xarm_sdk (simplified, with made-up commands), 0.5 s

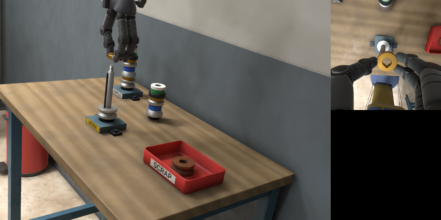R 745 153 233, 0 -1 -100, 15 -99 1, 35, tips 0 -29 176, 15 29 178, -15 29 178. Camera 303 -885 497, 49 80 -35, 87 -47 14
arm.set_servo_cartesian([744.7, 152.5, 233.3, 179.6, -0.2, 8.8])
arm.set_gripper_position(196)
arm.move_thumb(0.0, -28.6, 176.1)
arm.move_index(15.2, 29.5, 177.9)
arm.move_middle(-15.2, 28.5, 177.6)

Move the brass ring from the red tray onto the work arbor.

arm.set_servo_cartesian([741.3, 166.1, 205.1, 180.1, -0.2, 8.3])
arm.set_gripper_position(113)
arm.move_thumb(0.0, -13.6, 171.1)
arm.move_index(15.2, 16.8, 174.2)
arm.move_middle(-15.2, 16.7, 174.6)
